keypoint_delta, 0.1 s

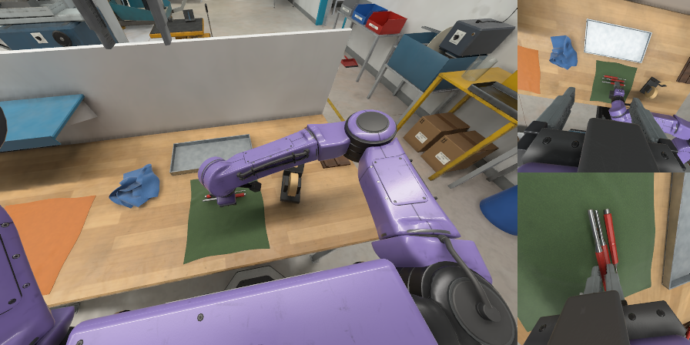R -100 534 274, -4 97 25, -16 -25 95, 12. L -227 119 390, 0 100 0, 99 0 17, 94. Base. Head -10 55. Camera 576, 0 82 57, 100 0 0

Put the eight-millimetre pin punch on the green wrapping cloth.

R501518500498496512502502489 L500500500 B500500500
